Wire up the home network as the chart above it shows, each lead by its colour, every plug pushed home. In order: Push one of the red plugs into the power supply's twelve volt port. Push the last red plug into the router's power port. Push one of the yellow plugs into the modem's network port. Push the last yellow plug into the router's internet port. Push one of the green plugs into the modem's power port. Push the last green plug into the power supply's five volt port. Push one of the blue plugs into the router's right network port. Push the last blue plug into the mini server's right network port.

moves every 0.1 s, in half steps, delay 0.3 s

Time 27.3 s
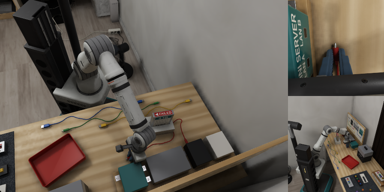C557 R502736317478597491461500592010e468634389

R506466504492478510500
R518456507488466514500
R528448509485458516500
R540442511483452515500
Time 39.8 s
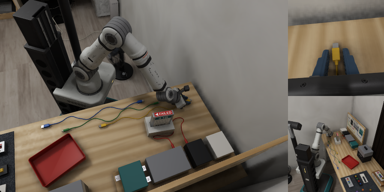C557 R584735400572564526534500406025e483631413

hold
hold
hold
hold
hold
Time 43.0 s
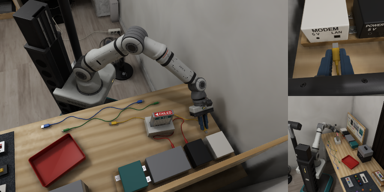C557 R596724352526564428406500466014e502643417

R500502494
R500504488500502500500
R501504484
R501504484
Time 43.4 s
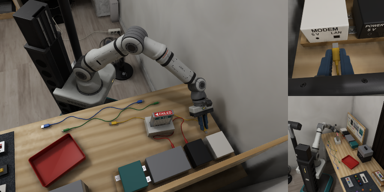C557 R596724352526564428406500465014e502643417

R500502486
R502500488
R504500488
R504498490
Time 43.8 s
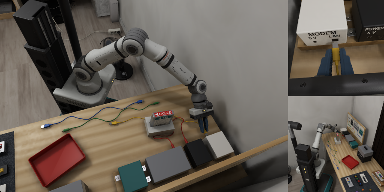C557 R596725348525565428406500466014e502644416

R504500490
R502500492
R502500492
hold
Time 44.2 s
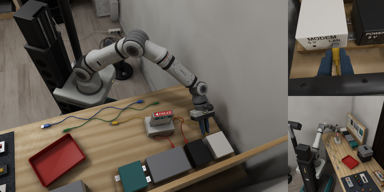C557 R597725346526564428406500466014e503645414

hold
hold
R502500492498502498500
R502500488
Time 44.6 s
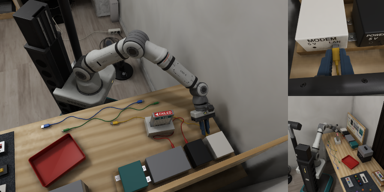C557 R597725345526565428406500466013e503646414

R505500484
R503500480
R503500478496500498500
R503500476
R503500476494502500500
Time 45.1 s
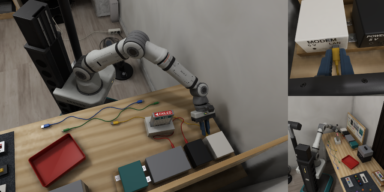C557 R597725345525564428406500467013e504646413

R503500472
hold
hold
R503500480498500498500
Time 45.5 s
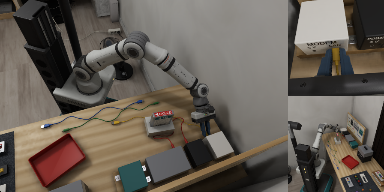C557 R598725344526564427406500467013e504647413

R502500486
R500500494500500500500
R500500500
R498500502
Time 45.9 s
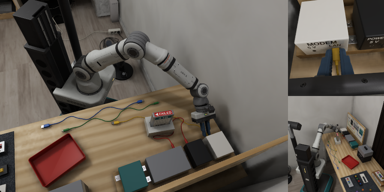C557 R598725344526564428406500467013e504647413

hold
hold
R500500500500500500512
hold
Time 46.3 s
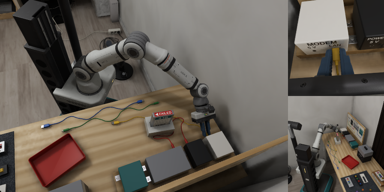C557 R598725344526564428406500467013e504646413

hold
hold
hold
hold
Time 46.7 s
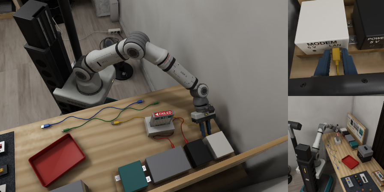C557 R598725344526564428406500466025e504647413

R498494502
R496486506502502500500
R487474516504506498500
R477466527504510494500
R457462541508518492500
R438462550512526490500
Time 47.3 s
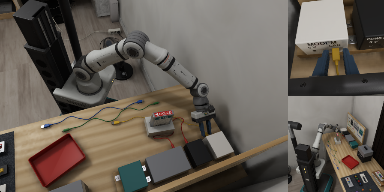C557 R597724344525564428406500467025e503646413

R418470559516532491500
R402478563518536491500
R392488564518540493500
R388494560518542493500
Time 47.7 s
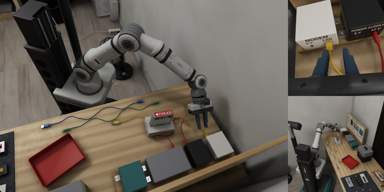C557 R589717352520567429403507479025e497639418

R384500552516542497500
R380500544514544498500
R377502534512546498500
R373504522512548498500
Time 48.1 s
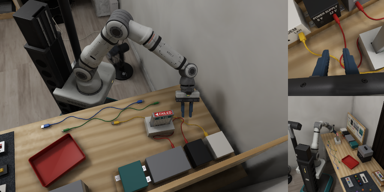C557 R568714365507575434401515507025e484629424

R372504508510550500500
R372502496510550502500
R374502484510552502500
R375502476510554502500
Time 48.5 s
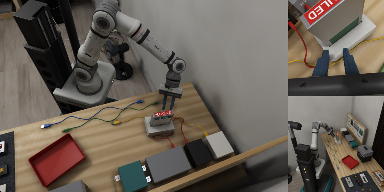C557 R543714372489580441409515538025e471622427

R377506468510554502500
R381506464512554500500
R389512466516552495500
R401518471516550489500
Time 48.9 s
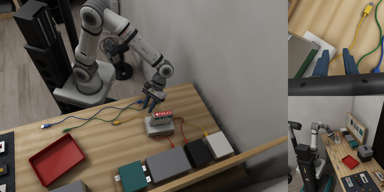C557 R517715370469583454428511569025e461619426

R421522477516544487500
R442520484515536484500
R466516489510526486500
R482512493506516490500
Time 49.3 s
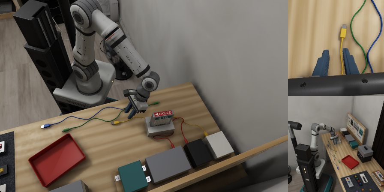C557 R494717363460589477459505591025e453618423

R494508498504508494500
hold
hold
hold
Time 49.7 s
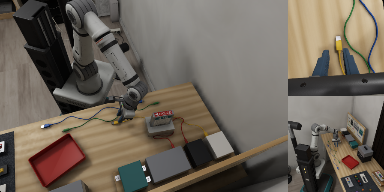C557 R486721361465594492478500598025e450618421

R498506502
R496514502
R494526504500498500500
R492538504
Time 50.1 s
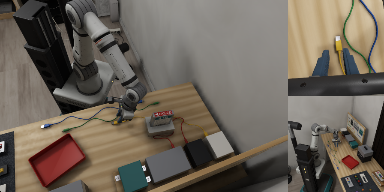C557 R485721361467594493479499598025e449618421

R490544504500498500500
R490544502500498500500
R492538502
R494530502498498500500
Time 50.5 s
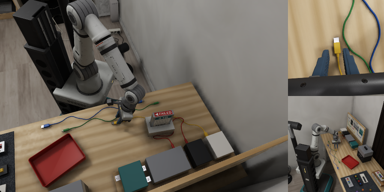C557 R484728362467594493478499598025e451618420

R496520500
R498512500
hold
R498502500500500500474
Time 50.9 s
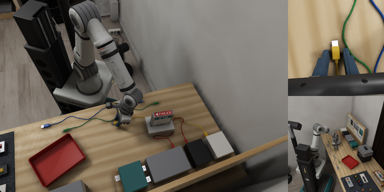C557 R482735362466594492477500597025e453619417

hold
hold
hold
hold
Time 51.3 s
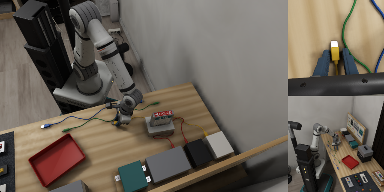C557 R482736363466594492477500597019e454619417

hold
R504492498
R510482496498498500500
R518472499496494504500
R524468503494492510500
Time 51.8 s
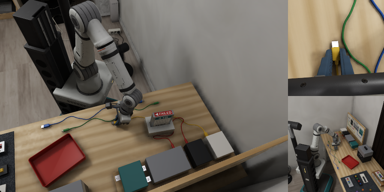C557 R482736363466594492477500597014e454619417

R532462509493488518500
R540458513493484524500
R547454522491478532500
R555452530489474538500
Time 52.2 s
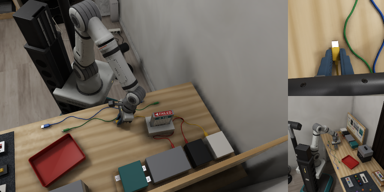C557 R485731362464593489473502596013e454619418

R563452536485472540500
R569454540481470539500
R579456545479464533500
R586458547481460525500
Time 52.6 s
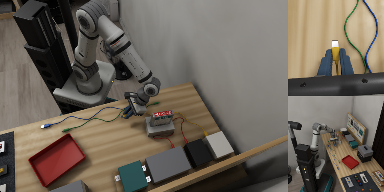C557 R495721366448582476459501591013e461620420

R593462545485458516500
R597466543492456510500
R599472535500452502500
R601476527506448498500
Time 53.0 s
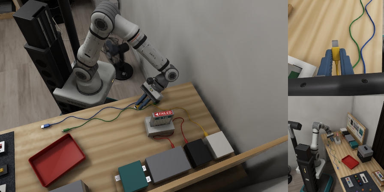C557 R511712375440563451438501578014e473623425

R604478511510446496500
R606478500512444494500
R605478479512444494500
R599476463510444494500
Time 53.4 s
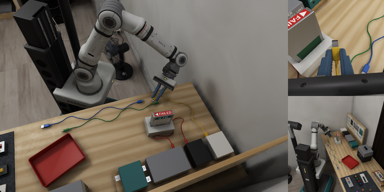C557 R532706383457560432415499553014e477625431

R592474441504446496500
R581474423498448496500
R559476408492454496500
R537482401490458496500
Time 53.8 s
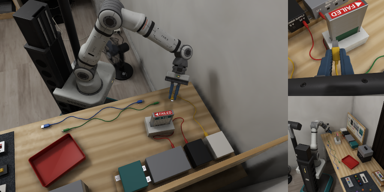C557 R553701380487567427401499516014e477625432

R507490400494466498500
R479500405498472500500
R451508414504480502500
R434512428510486504500
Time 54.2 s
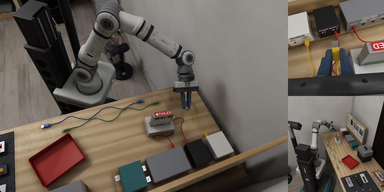C557 R567696363513564424401500483014e475624427

R424520439516492507500
R422524451520496509500
R427524466520498509500
R441522476520500507500
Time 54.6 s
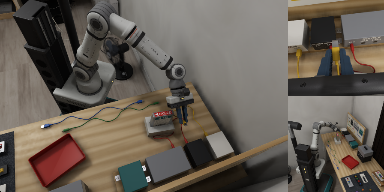C557 R559698345524566429405499468014e467622422

R456522485518500507500
R468520487514500504500
R480518491510500504500
R488516492
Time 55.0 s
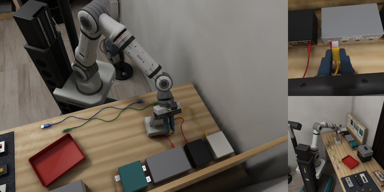C557 R544703337522577440406499465014e461620419

hold
hold
hold
R500500500
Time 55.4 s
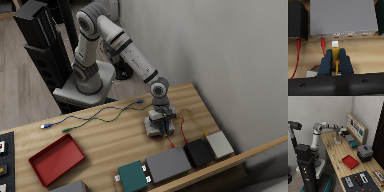C557 R539707335519582446406499465014e460620417

R500500500502500500500
R500500498504504502500
R498500496508506506500
R496502494516510511500
R494506494526512513500
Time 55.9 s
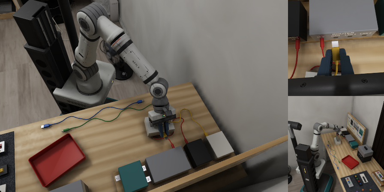C557 R539707335519582446406499465014e460620417

R496514498536510515500
R500526502542508513500
R504540500540504509500
R508550494530502505500
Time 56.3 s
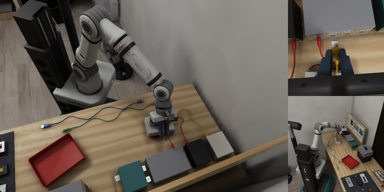C557 R539708334511588455404497471014e464622414

R508558486514498500500
R509558482498494496500
R507548482486490494500
R507532484480490491500
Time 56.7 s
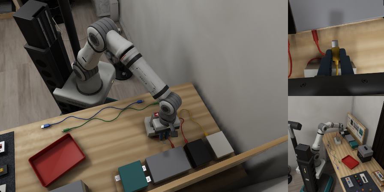C557 R539715334502598479404497474014e472628404

R504518490482490491500
R502508496486492494500
R502502498
hold
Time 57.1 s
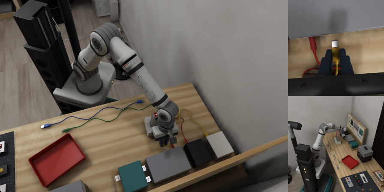C557 R541725330507596474405499468014e474630402

hold
hold
R500500498
R502500496
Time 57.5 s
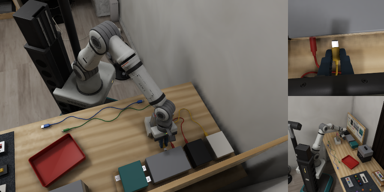C557 R541727330511594468406499465014e473629403

R502500492
R502498490
R502498488
R504500488
R502500490
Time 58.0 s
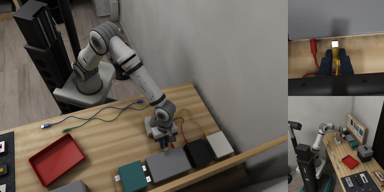C557 R542727329511594468406499465013e473629402

R500498492498500500500
hold
hold
hold
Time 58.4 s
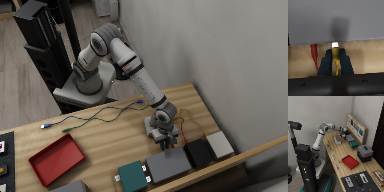C557 R542727327511594469406499465013e474630401

R502500490
R504500486496500498500
R505500484
R507498480494500498500
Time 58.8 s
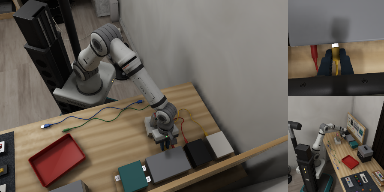C557 R543727327511594469406499465013e474630401

R507498476492500498500
R507496476492500496500
R507496478
R507498478494500498500
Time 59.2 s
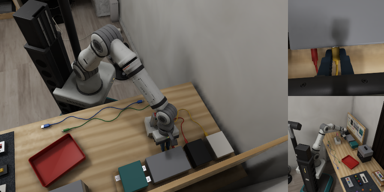C557 R543727325511594468406499465013e475631400

R505498484496500498500
R502498490496500498500
R500500496498500500500
R498500500
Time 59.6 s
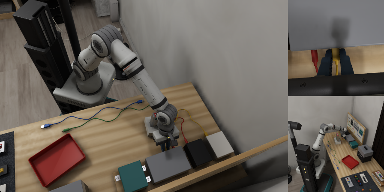C557 R543727325511594468406499465013e475631400

R498500502
hold
hold
R498500502500500500512
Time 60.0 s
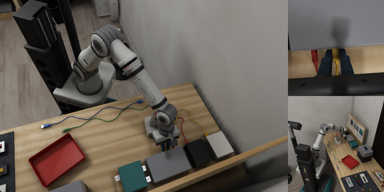C557 R543727325511594468406500466013e475631400

R500500500
hold
hold
hold
hold
